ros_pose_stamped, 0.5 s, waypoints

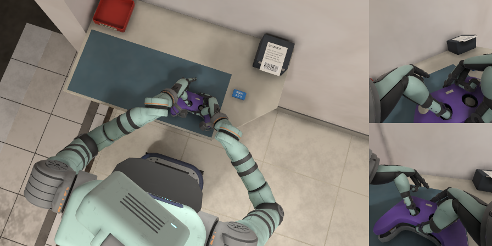R 417 -38 44, 0 71 -71, 100 0 0, 40, tips 13 5 105, 13 76 107, 5 38 54. L 452 -5 54, 15 -46 -87, -99 -8 -12, 61, tips 15 11 103, 13 -88 104, 5 -37 62. Base. Camera 149 -66 1204, 16 4 -99, 31 -95 1
right_pose: {position: {x: 0.4173, y: -0.0384, z: 0.0437}, orientation: {x: -0.653, y: -0.654, z: -0.270, w: 0.271}}
right_gripper: {position: 0.0397}
right_thumb: {thumb_x: 0.0125, thumb_y: 0.0048, thumb_z: 0.1050}
right_index: {index_x: 0.0130, index_y: 0.0764, index_z: 0.1071}
right_middle: {middle_x: 0.0051, middle_y: 0.0380, middle_z: 0.0536}
left_pose: {position: {x: 0.4523, y: -0.0049, z: 0.0536}, orientation: {x: 0.701, y: -0.667, z: 0.219, w: 0.121}}
left_gripper: {position: 0.0607}
left_thumb: {thumb_x: 0.0154, thumb_y: 0.0112, thumb_z: 0.1031}
left_index: {index_x: 0.0132, index_y: -0.0877, index_z: 0.1043}
left_middle: {middle_x: 0.0052, middle_y: -0.0366, middle_z: 0.0623}
base: {forward: 0.0000, left: 0.0000, turn_left: 0.000}

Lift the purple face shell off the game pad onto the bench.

right_pose: {position: {x: 0.4184, y: -0.0380, z: 0.0452}, orientation: {x: -0.653, y: -0.651, z: -0.274, w: 0.273}}
right_gripper: {position: 0.0249}
right_thumb: {thumb_x: 0.0152, thumb_y: 0.0445, thumb_z: 0.0957}
right_index: {index_x: 0.0153, index_y: 0.0400, index_z: 0.1030}
right_middle: {middle_x: 0.0051, middle_y: 0.0380, middle_z: 0.0535}
left_pose: {position: {x: 0.4509, y: -0.0084, z: 0.0544}, orientation: {x: 0.698, y: -0.671, z: 0.227, w: 0.106}}
left_gripper: {position: 0.0487}
left_thumb: {thumb_x: 0.0099, thumb_y: 0.0009, thumb_z: 0.1052}
left_index: {index_x: 0.0132, index_y: -0.0797, index_z: 0.1063}
left_middle: {middle_x: 0.0056, middle_y: -0.0364, middle_z: 0.0620}
base: {forward: 0.0011, left: -0.0001, turn_left: 0.001}
